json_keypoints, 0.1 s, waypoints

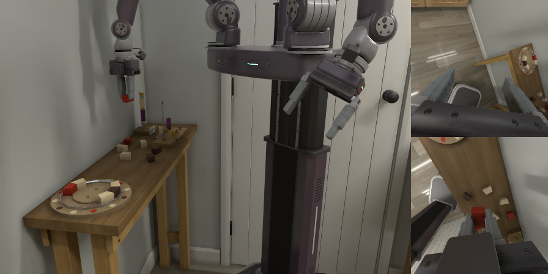R 383 -320 250, -1 0 -100, 52 -85 0, 24. L 271 374 283, 55 -21 -81, 20 -91 37, 94. Base. Camera 845 807 463, -55 -78 -30, -81 58 -1
{"right": {"points": [384.1, -319.8, 370.1, 371.7, -301.2, 250.1, 394.8, -338.7, 250.0]}, "left": {"points": [204.8, 398.8, 380.4, 282.1, 322.4, 304.1, 259.1, 425.9, 262.3]}, "base": [0.0, 0.0, 0.000]}

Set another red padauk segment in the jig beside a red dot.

{"right": {"points": [410.7, -289.2, 318.7, 408.7, -279.7, 198.7, 413.5, -299.1, 198.7]}, "left": {"points": [204.9, 398.0, 380.5, 282.3, 321.5, 304.3, 259.4, 425.0, 262.4]}}
